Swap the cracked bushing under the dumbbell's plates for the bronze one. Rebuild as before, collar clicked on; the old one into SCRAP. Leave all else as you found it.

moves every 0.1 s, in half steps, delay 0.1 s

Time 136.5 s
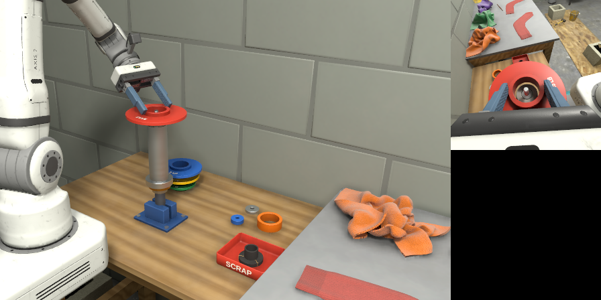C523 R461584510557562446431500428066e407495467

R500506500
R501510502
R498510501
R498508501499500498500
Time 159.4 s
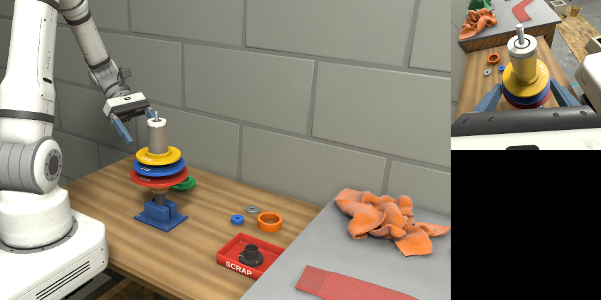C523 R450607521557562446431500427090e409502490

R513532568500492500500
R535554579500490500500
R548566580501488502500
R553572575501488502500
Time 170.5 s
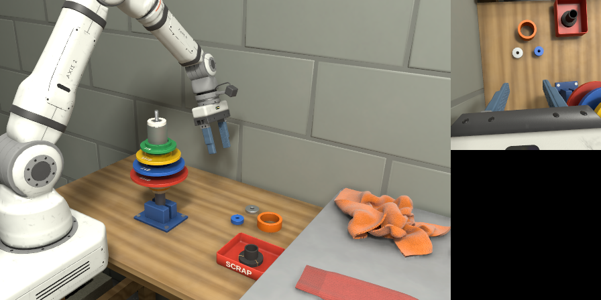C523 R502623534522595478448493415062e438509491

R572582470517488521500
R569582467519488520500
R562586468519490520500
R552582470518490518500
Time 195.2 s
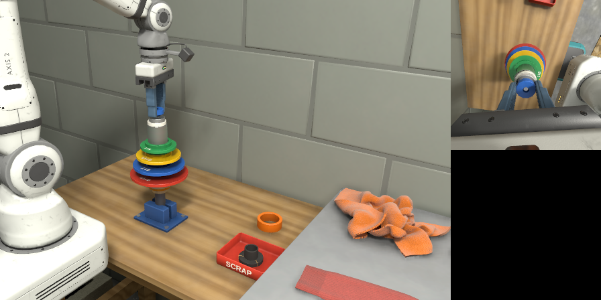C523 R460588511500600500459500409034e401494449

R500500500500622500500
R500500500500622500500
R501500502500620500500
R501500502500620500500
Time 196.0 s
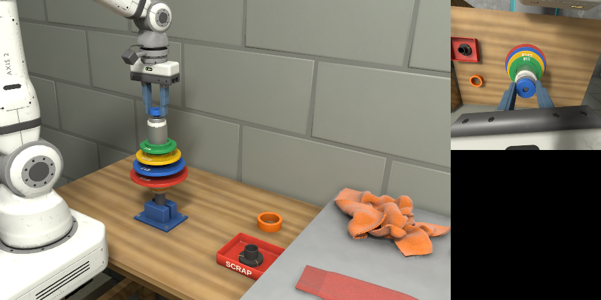C523 R460588511500600500413500549034e400494448

R503500501500622500500
R503500501500622500500
R503500501500620500500
R503500501500620500500
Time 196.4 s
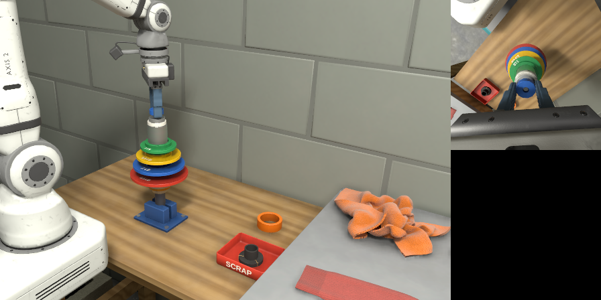C523 R460588511500600500478500598034e400494448

R503500501498620501500
R502500499498622501500
R502500499500622500500
R502500499500620500500
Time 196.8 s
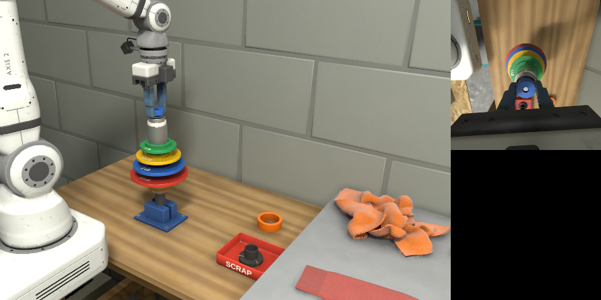C523 R460588511500600500557500582034e400494448

R502500499500620500500
R502500499500620500500
R502500499500622500500
R502500499500614500512
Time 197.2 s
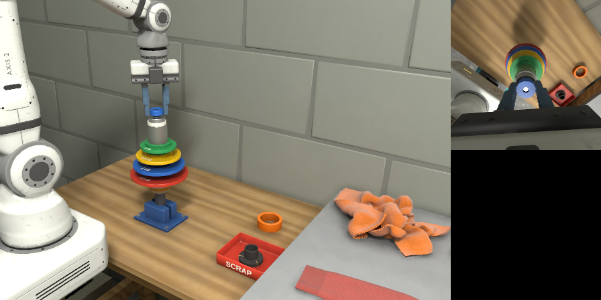C523 R460588511500600500599500513034e400494448

R502500499500578500500
R502500499500536500500
hold
hold
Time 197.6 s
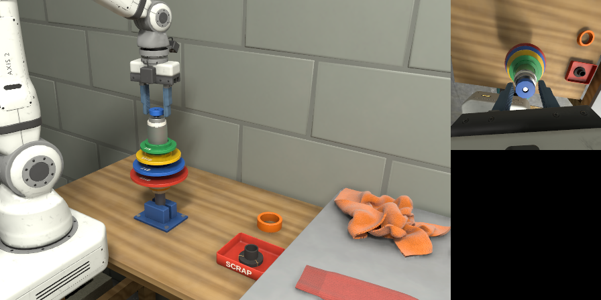C523 R460588511500600500595500468046e401494449

hold
hold
R500500500500454500500
R500500500500406500500
R500500500500380500500
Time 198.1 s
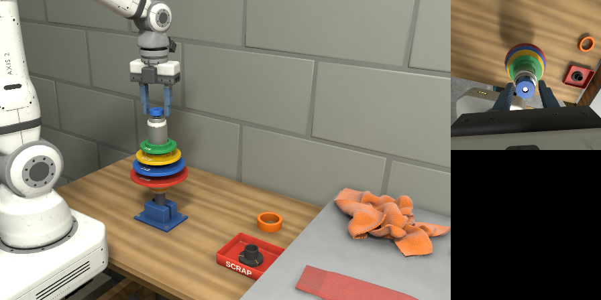C523 R460588511500600500599499486046e401494449

R500500500500380500500
R500500500500380500500
R500500500500378500500
R500498500500378500500
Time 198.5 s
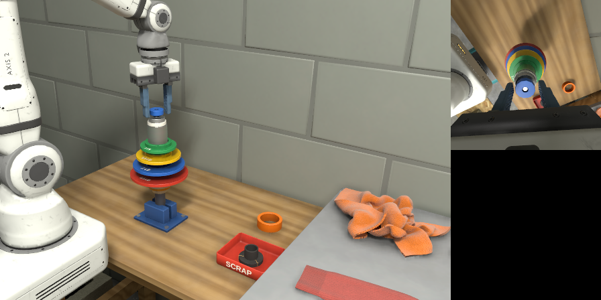C523 R460588511501600500577499564046e401494448

R500498500500378500500
R500500500500380500500
R500500500498380501500
R500500500498380501500
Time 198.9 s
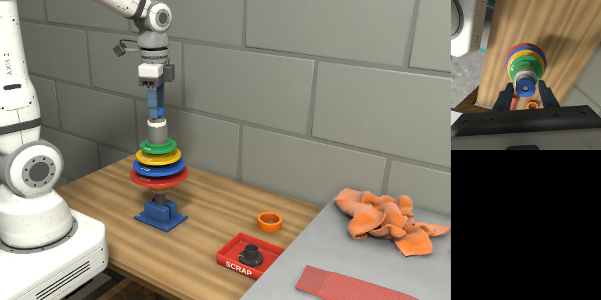C523 R460588511500600500504499600046e400494448

R500500500500378500500
R499500498500378500500
R499500498500378500500
R500500500500380500500
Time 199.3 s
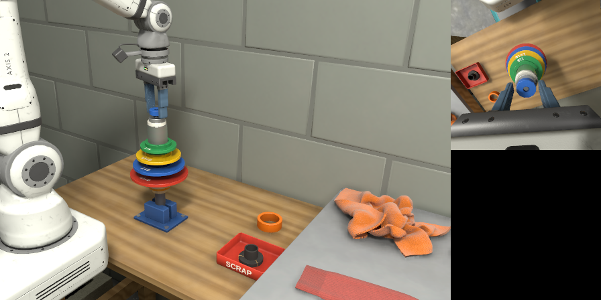C523 R460588511500600500421500562046e401494449

R500500500500380500500
R500500500500378500500
R500500500500378500500
R500500500500378500500
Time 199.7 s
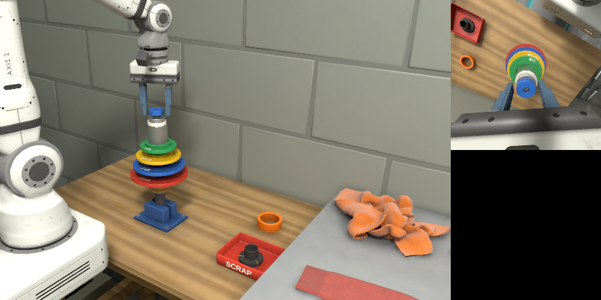C523 R460588511500600500400500494046e401494449

R500498500500380500500
R500498500500380500500
R500500500500380500500
R500500500500378500500
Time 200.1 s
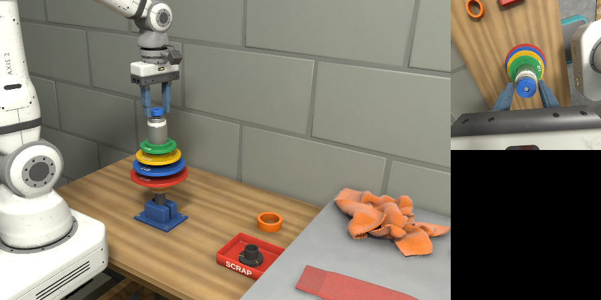C523 R460588511500600500446500416046e401494449

R500500500500378500500
R500500500500378500500
R500500500500386500500
R500500500500426500500
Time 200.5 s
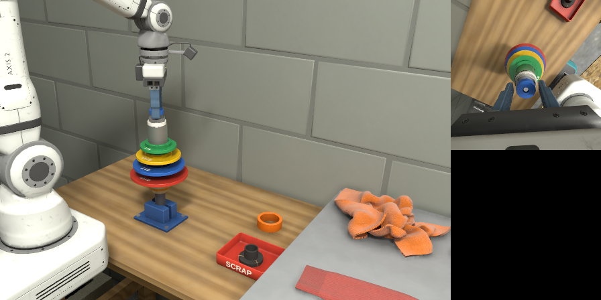C523 R460588511500600500516500401046e401494449

R500500500500468500500
hold
R500500500500500500460
R500498500500502500460
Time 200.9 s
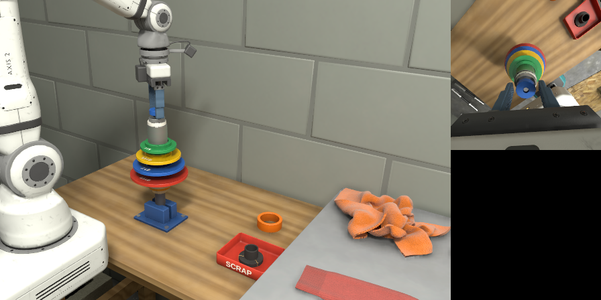C523 R460588511500600499539500408045e401494449

R500498500500502500460
R500500500500500500464
R500500500502508499500
R500500500500546500500
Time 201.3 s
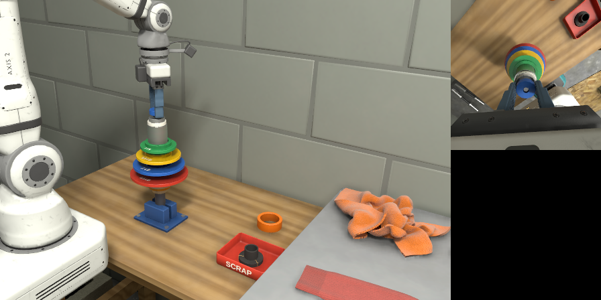C523 R460588511500600500537500407035e401494449

R500500500500590500500
R500500500500614500500
R500500500500620500500
R500500500500622500500
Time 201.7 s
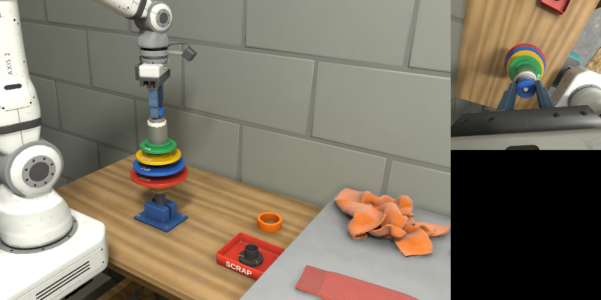C523 R460588511500600500479499402035e401494449

R500500500500622500500
R500500500500620500500
R501500502500620500500
R501500502500620500500
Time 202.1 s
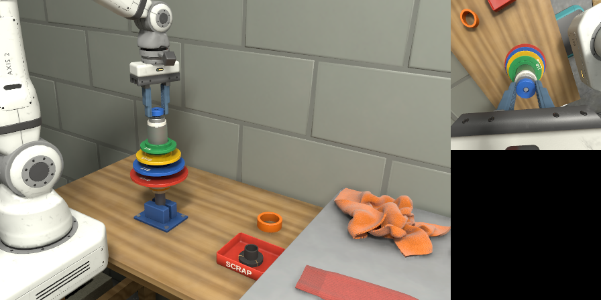C523 R460588511500600500414500450035e401494449

R501500502500622500500
R501500502500622500500
R501500502500622500500
R503500501500620500500
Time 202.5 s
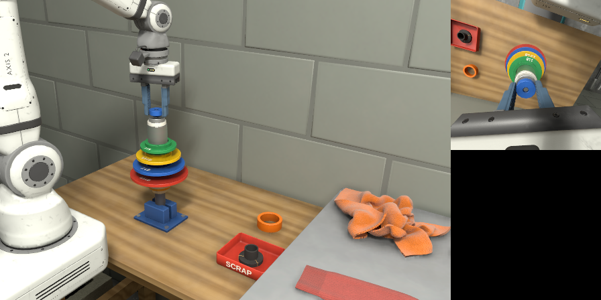C523 R460588511500600500405500530035e401494449

R503500501500620500500
R503500501500620500500
R503500501500622500500
R503500501500622500500
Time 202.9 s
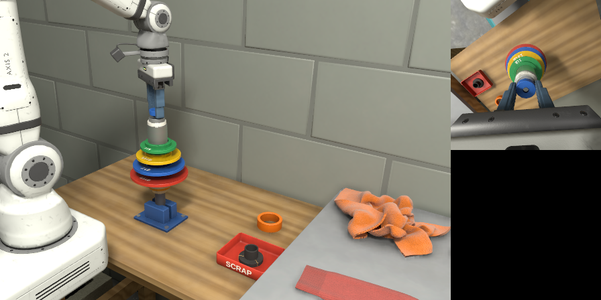C523 R460588511500600500458500591035e400494448

R503500501500620500500
R503500501500620500500
R504500498500620500500
R504500498500622500500
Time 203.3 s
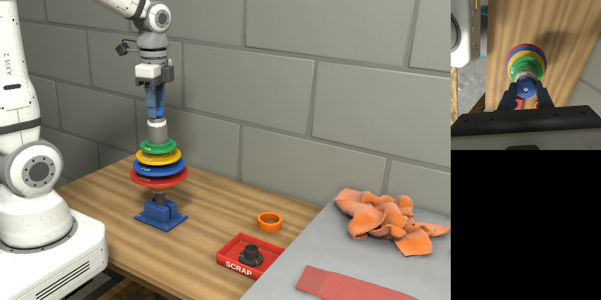C523 R460588511500600500539500592035e400494448

R504500498500622500500
R502500499500622500500
R502500499500620500500
R502500499501620502500
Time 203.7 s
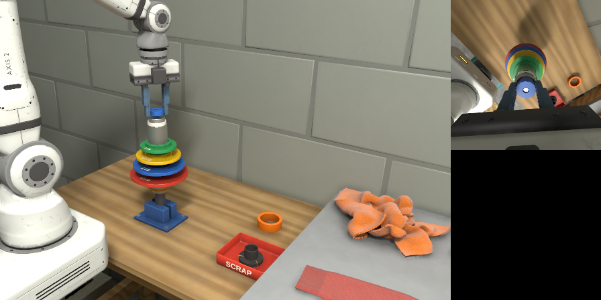C523 R460588511501600500595499533035e400494448

R502500499501614502511
R502500499500578500500
R501500497500536500500
hold
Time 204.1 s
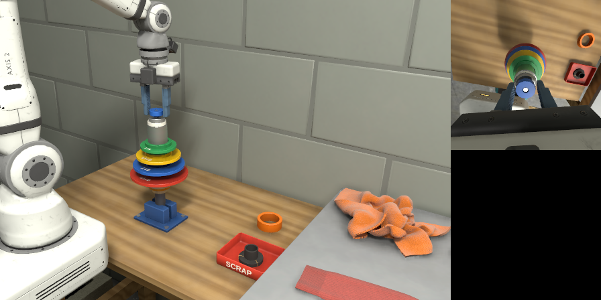C523 R460588511501600500595499469045e401494449

hold
hold
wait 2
R500500500500454500500
R501500502500406500500
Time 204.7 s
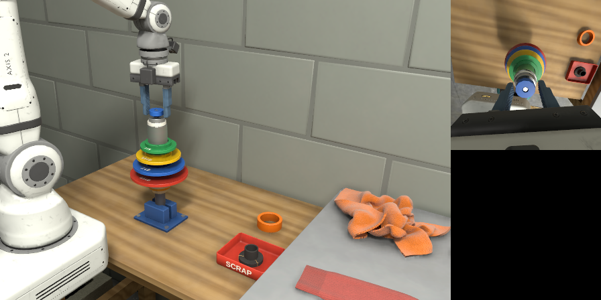C523 R460588511501600500595500468046e400494448

R500500500500380500500
R500498500500380500500
R500498500500380500500
R500500500500378500500
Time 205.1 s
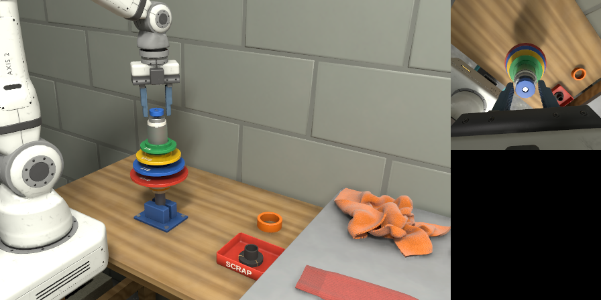C523 R460588511500600500593500537046e400494448

R500500500498378501500
R500500500500378500500
R500500500500380500500
R500500500500380500500
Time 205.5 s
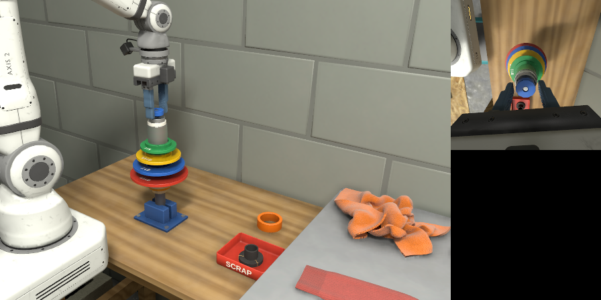C523 R460588511500600500534500594046e401494449

R500500500500378500500
R500500500500378500500
R500500500500380500500
R500498500500380500500
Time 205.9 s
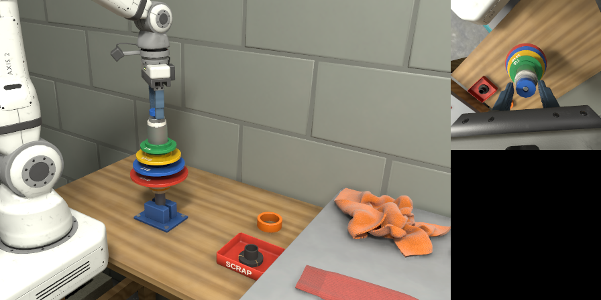C523 R460588511500600500445500583046e401494449

R500500500500378500500
R500500500500378500500
R500500500500378500500
R500498500500380500500
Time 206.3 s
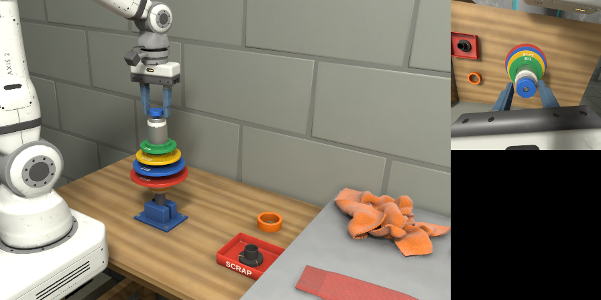C523 R460588511500600500403500525046e401494449

R500500500500380500500
R500500500500380500500
R500500500500378500500
R500500500500378500500
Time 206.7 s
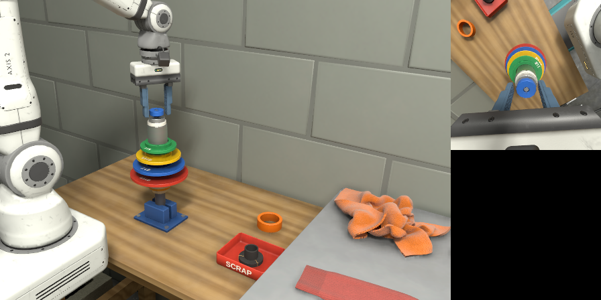C523 R460588511500600500416500445046e401494449

R500500500502378499500
R500500500502380499500
R499498498500380500500
R500498500500386500500
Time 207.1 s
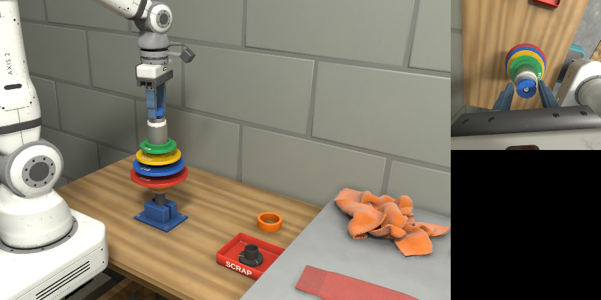C523 R460588511500600500485500401046e401494449

R500500500500424500500
hold
hold
R500500500500500500460
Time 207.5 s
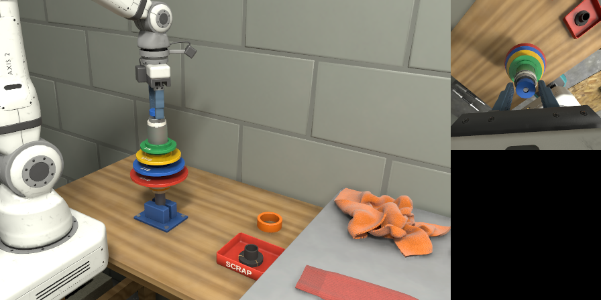C523 R460588511500600500538500407046e401494449

R500500500500500500460
R500500500500500500460
R500498500500500500460
hold
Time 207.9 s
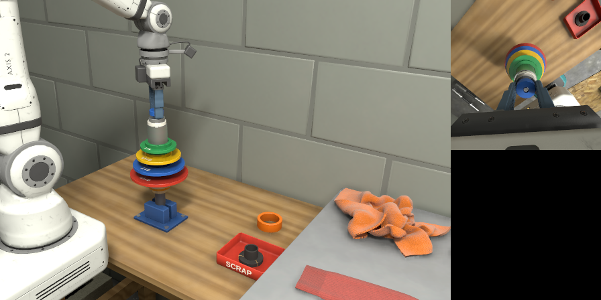C523 R460588511500600500538500408035e401494449

hold
R502498499500508500500
R502498499500546500500
R500500500500590500500
R500500500500616500500
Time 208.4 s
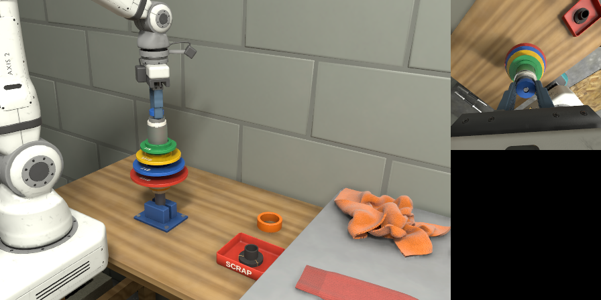C523 R460588511500600500528500404034e401494449

R500500500500622500500
R500500500500620500500
R500500500500620500500
R500500500500620500500
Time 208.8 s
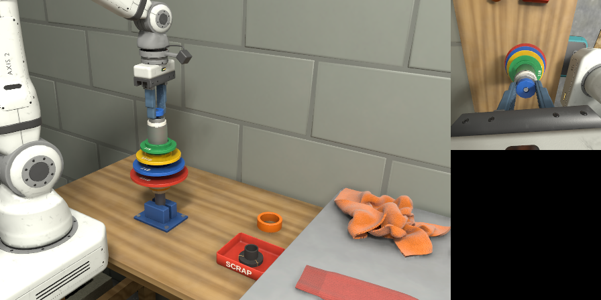C523 R460588511500600500450500414034e401494449

R500500500500622500500
R500500500500622500500
R500500500500622500500
R503500501500620500500
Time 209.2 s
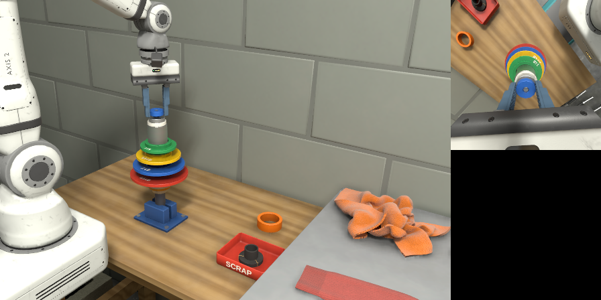C523 R460588511500600500402500479034e401494449

R503500501500620500500
R503500501500620500500
R503500501500622500500
R503500501500622500500
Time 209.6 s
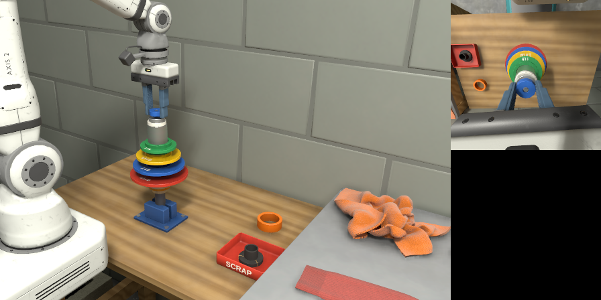C523 R460588511500600500419500558034e401494449

R503500501500622500500
R503500501500620500500
R502500499500620500500
R502500499500620500500
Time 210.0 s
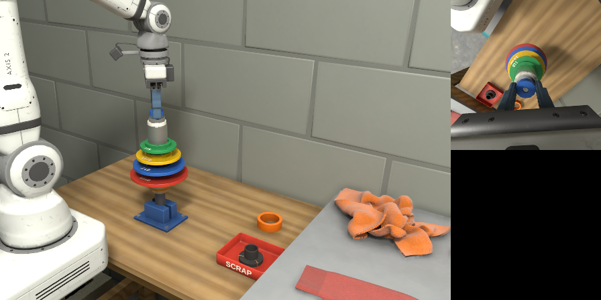C523 R460588511500600500488500599034e401494449

R502500499500622500500
R502500499500622500500
R502500499500622500500
R502500499500620500500
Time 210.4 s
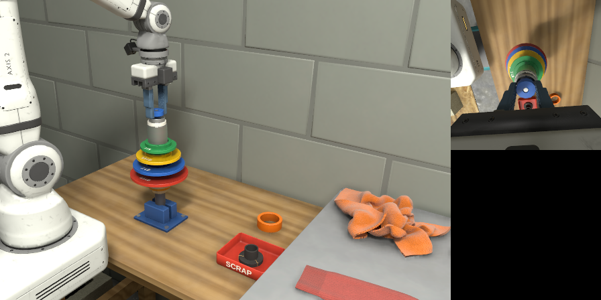C523 R460589511500600500573500568034e401494449

R502500499500620500500
R502500499500620500500
R502500499500614500512
R502498499500578500500
